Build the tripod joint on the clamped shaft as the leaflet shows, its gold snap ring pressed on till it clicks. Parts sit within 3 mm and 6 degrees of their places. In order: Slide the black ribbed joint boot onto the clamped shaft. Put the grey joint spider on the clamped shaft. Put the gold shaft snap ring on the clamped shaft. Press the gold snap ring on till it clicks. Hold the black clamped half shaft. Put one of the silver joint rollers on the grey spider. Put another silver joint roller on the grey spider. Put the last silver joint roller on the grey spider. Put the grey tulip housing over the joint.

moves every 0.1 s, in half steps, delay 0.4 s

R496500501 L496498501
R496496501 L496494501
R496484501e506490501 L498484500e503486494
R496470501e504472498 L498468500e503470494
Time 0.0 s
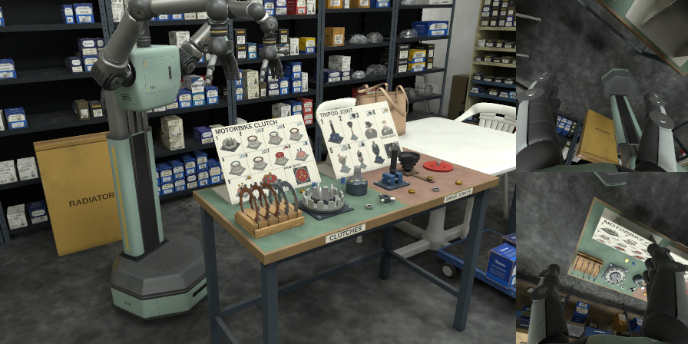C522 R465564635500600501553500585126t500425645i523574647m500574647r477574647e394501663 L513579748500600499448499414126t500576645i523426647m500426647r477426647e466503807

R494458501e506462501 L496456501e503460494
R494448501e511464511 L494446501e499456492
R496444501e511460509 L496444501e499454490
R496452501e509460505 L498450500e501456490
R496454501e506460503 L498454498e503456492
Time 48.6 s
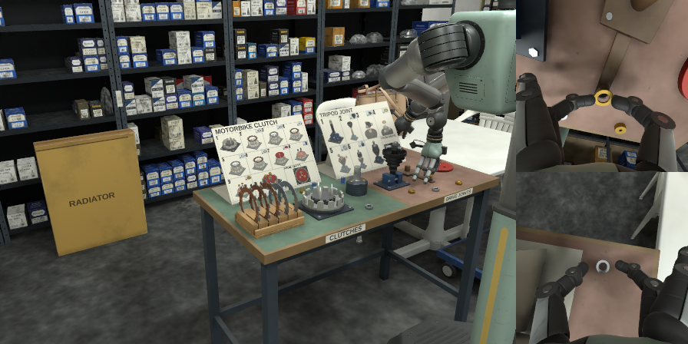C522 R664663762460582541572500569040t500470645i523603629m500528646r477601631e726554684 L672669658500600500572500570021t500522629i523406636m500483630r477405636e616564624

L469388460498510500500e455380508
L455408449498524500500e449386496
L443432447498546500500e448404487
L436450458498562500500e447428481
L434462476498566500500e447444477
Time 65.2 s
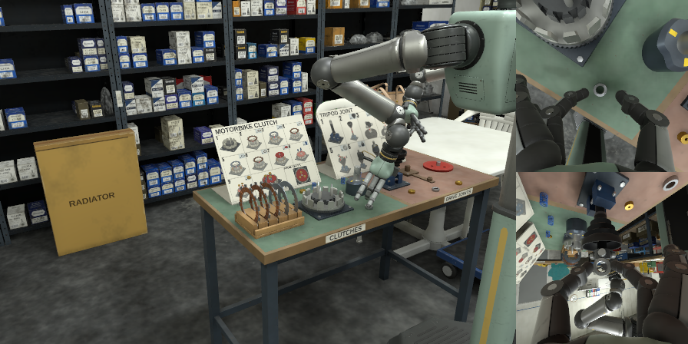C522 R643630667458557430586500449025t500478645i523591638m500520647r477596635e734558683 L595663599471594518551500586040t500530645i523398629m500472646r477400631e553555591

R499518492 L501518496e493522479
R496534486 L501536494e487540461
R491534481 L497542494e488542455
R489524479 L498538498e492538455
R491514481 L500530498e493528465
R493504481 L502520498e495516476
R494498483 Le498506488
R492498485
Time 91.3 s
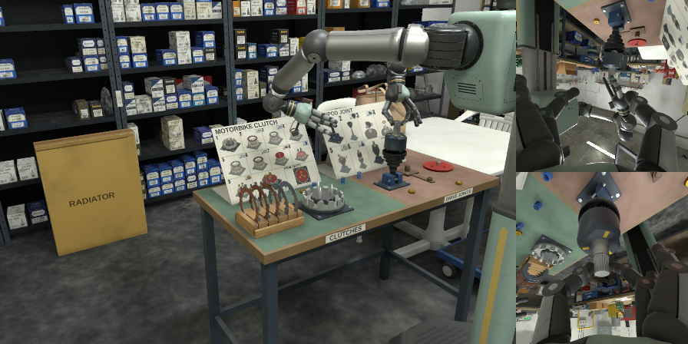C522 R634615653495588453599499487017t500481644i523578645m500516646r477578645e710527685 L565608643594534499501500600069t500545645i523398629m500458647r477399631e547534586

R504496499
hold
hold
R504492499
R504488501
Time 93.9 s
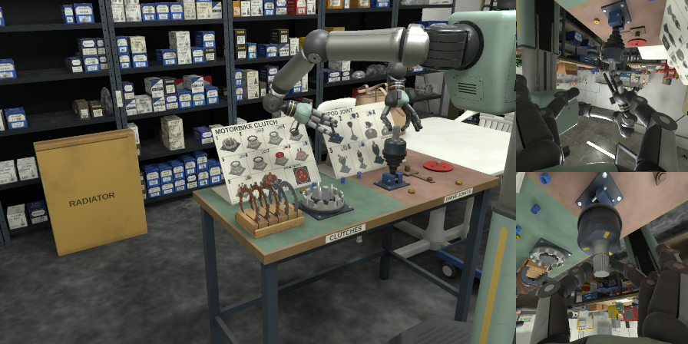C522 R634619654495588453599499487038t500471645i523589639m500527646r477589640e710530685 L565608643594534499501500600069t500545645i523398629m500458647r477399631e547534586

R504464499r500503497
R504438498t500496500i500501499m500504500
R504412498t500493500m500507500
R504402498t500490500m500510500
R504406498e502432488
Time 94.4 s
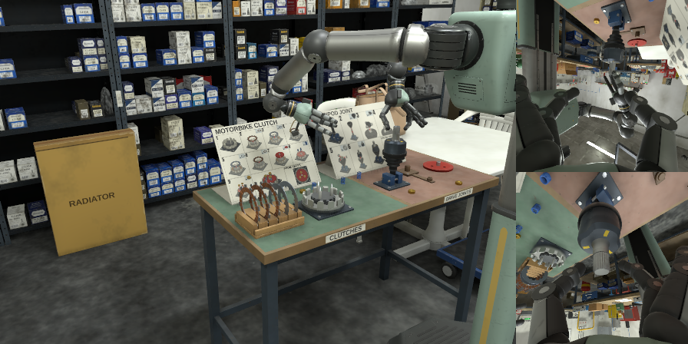C522 R634617654495588453599499487049t500465645i523602630m500533646r477601630e710529685 L565608643594534499501500600069t500545645i523398629m500458647r477399631e547534586

R504422498e502430486
R504448498
R502470500500500500500
hold
hold
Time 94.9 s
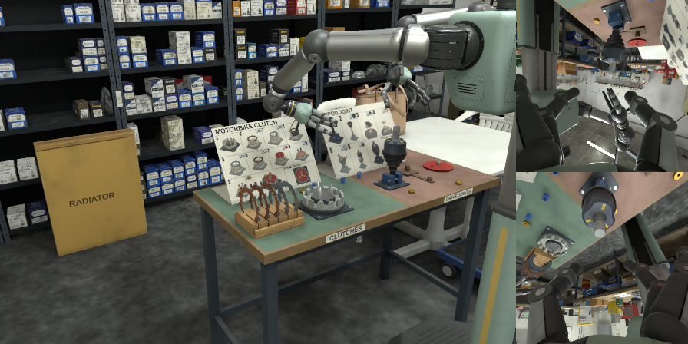C522 R634592654494588453599499487068t500457645i523602629m500542646r477602629e713513683 L565608643594534499501500600069t500545645i523398629m500458647r477399631e547534586

hold
R504498498
hold
hold
hold
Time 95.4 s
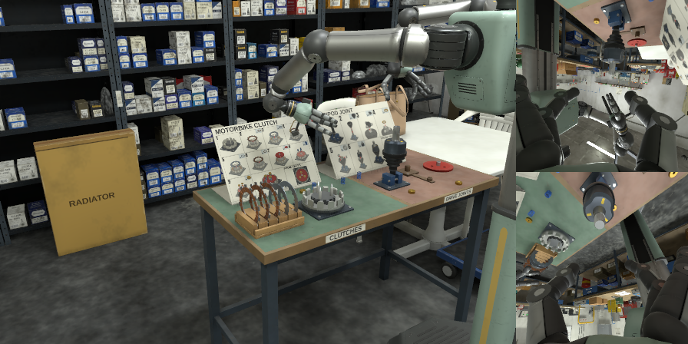C522 R634589654494588453599499487069t500456645i523602629m500543646r477602629e713510682 L565608643594534499501500600069t500545645i523398629m500458647r477399631e547534586

hold
hold
hold
hold
hold
hold
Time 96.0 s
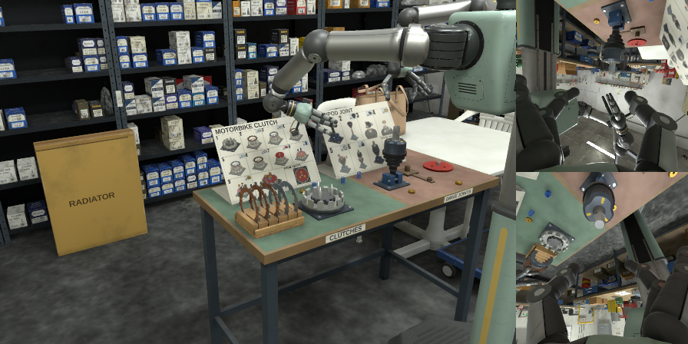C522 R634589654494588453599499487069t500456645i523602629m500543646r477602629e713510682 L565608643594534499501500600069t500545645i523398629m500458647r477399631e547534586

hold
hold
hold
hold
hold
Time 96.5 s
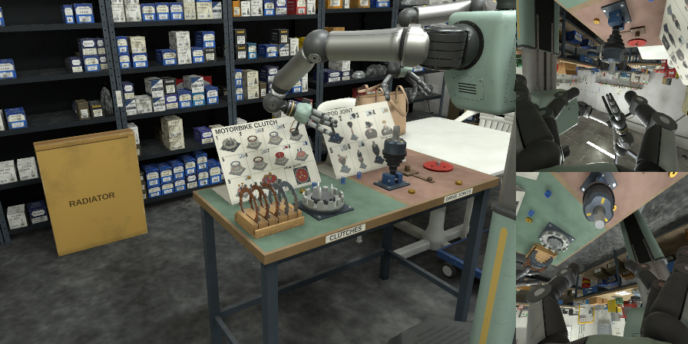C522 R634589654494588453599499487069t500456645i523602629m500543646r477602629e713510682 L565608643594534499501500600069t500545645i523398629m500458647r477399631e547534586

done
